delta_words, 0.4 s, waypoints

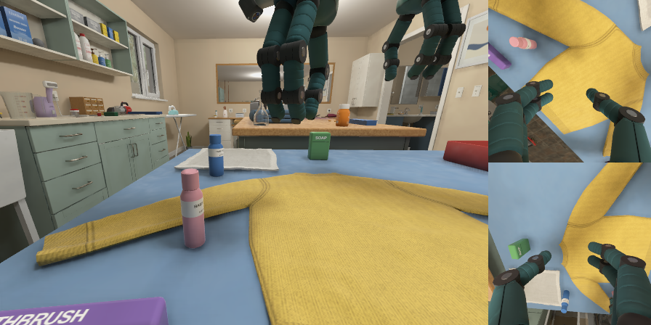R 279 -68 365, 1 100 10, -4 10 -99, 56, tips 0 -37 145, 12 36 147, -12 36 147. L 65 -4 234, -1 100 0, 61 0 79, 50, tips 0 34 145, 12 -33 146, -12 -33 147. Base. Head -8 15. Camera 146, 0 26 97, 100 0 0

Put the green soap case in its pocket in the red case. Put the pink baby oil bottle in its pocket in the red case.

R left 40 down 43 away 142 tipaway 4 open 1t500500500i500501500m500501500 L left 64 down 12 near 23 ccw 22 open 1t500500500i500499500m500500500 B500500500
